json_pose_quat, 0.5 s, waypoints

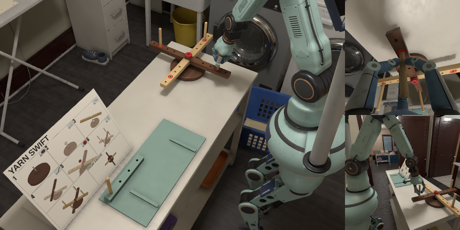R 358 -246 126, 22 -13 -97, 88 46 14, 13, tips 0 -15 145, 13 7 146, -12 7 146. Base. Camera 160 992 1182, 21 -62 -76, -95 -32 0
{"arm": {"position": [0.358, -0.246, 0.126], "rotation": [0.129, 0.521, 0.844, 0.002], "gripper": 0.013, "thumb": [0.000, -0.015, 0.145], "index": [0.013, 0.007, 0.146], "middle": [-0.012, 0.007, 0.146]}, "base": [0.000, 0.000, 0.000]}

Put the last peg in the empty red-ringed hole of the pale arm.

{"arm": {"position": [0.361, -0.236, 0.208], "rotation": [0.126, 0.514, 0.848, 0.006], "gripper": 0.032, "thumb": [0.000, -0.025, 0.146], "index": [0.021, 0.012, 0.146], "middle": [-0.020, 0.012, 0.147]}}
